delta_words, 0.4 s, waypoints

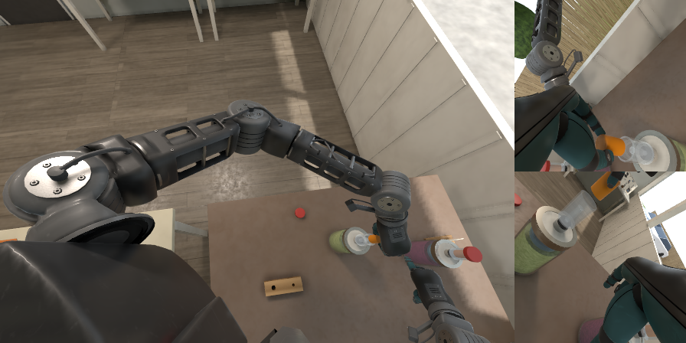R 489 703 -93, 34 94 1, 2 -1 100, 72, tips 15 -12 123, 15 106 123, 7 43 74, -10 41 66. L 359 609 22, 29 96 7, -23 0 97, 11, tips 16 -27 124, 16 -62 125, 7 -45 62, -10 -43 56. Base. Head 52 69. Camera 922, 0 93 36, 100 0 0

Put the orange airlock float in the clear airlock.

R right 0t501500500m500500500r500500499 L right 1 down 15 near 1 tipaway 1 close 11t501488497i501511497m500500500r500500500 B500500500
